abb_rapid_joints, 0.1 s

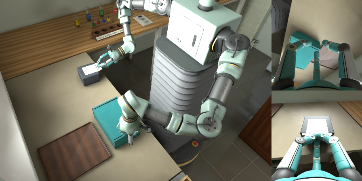R joints 27 76 -94 122 -30 -78 -91, 400 -407 85, 94 -9 -34, -25 -84 -47, 0, tips 0 -5 147, 6 4 147, -8 5 147. L joints 68 31 -67 90 115 -126 -21, 540 173 169, 0 1 -100, 50 87 1, 35, tips 0 26 147, 22 -13 147, -22 -13 146. Torso joints 448. Base. Camera 789 548 989, -39 -54 -75, -83 56 2
T_ROB_R: MoveAbsJ [26.8,75.7,-93.6,121.5,-30.5,-78.2,-91.4], vmax, fine, tool0;
T_ROB_R: g_MoveTo 0.0;
T_ROB_R: Set_thumb [0.0,-5.3,147.0];
T_ROB_R: Set_index [6.1,4.0,147.0];
T_ROB_R: Set_middle [-8.3,5.3,147.1];
T_ROB_L: MoveAbsJ [68.5,30.5,-66.8,90.2,115.5,-126.4,-21.3], vmax, fine, tool0;
T_ROB_L: g_MoveTo 35.0;
T_ROB_L: Set_thumb [0.0,25.6,146.8];
T_ROB_L: Set_index [21.8,-12.7,146.6];
T_ROB_L: Set_middle [-22.1,-12.9,146.0];
Set_torso [447.6];
Set_base [0.0,0.0,0.0];

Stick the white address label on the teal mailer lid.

T_ROB_R: MoveAbsJ [24.5,78.0,-94.3,125.6,-31.1,-81.4,-90.7], vmax, fine, tool0;
T_ROB_R: g_MoveTo 0.2;
T_ROB_R: Set_thumb [0.0,4.4,141.9];
T_ROB_R: Set_index [-6.3,-3.3,139.3];
T_ROB_R: Set_middle [2.9,-1.6,139.9];
T_ROB_L: MoveAbsJ [68.5,30.7,-66.9,90.6,115.5,-126.4,-21.1], vmax, fine, tool0;
T_ROB_L: g_MoveTo 35.1;
T_ROB_L: Set_thumb [0.0,25.5,146.8];
T_ROB_L: Set_index [22.2,-12.8,147.0];
T_ROB_L: Set_middle [-22.4,-13.1,146.1];
